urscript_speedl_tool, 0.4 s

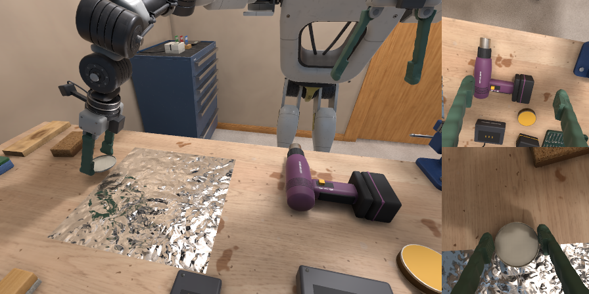R -326 339 453, -40 91 5, 13 0 99, 70. L 306 129 443, 0 100 0, 98 0 -22, 124. Camera 391, -1 56 83, 100 1 0

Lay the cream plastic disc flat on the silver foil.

speedl(in_tool([-0.042, -0.076, -0.037, 0.27, 0.01, -0.62]), a=5) # right
rq_move(121) # right
speedl(in_tool([0.000, 0.000, 0.000, 0.00, 0.00, 0.00]), a=5) # left
rq_move(0) # left
